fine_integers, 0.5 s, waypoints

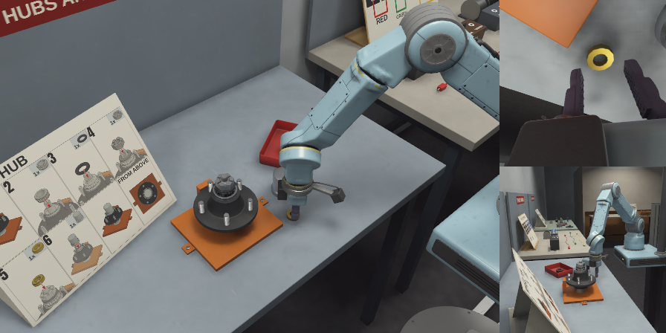R 425 393 896, -1 0 -100, 74 -67 -1, 44. Base. Camera -83 948 1755, 56 -46 -69, -64 -77 0
42502,39342,89612,-28675,-12751,113,4412,0,0,0

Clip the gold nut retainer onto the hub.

43093,39115,87612,-28674,-12740,99,4413,-2,-41,-1
